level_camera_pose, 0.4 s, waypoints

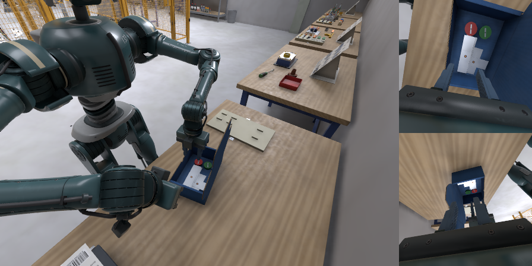R -59 432 258, 23 83 51, -92 2 38, 34. L -3 544 477, 1 100 1, 92 0 -38, 48. Base. Camera 697, 3 67 74, 100 -5 0
R485608314523583551408502538034 L499636369501600501592500462048 B500500500

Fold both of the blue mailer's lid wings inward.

R504619317522583552407501537034 L508629390498600496592501462034
